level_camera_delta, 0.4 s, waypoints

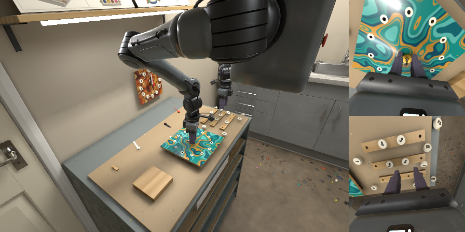R 271 529 959, 0 100 0, 60 0 80, 36. L 57 573 696, 0 100 0, -28 0 -96, 25. Base. Camera 633, -4 52 85, 100 7 0

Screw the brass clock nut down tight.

R500500500 L500500500500520500475 B500500500
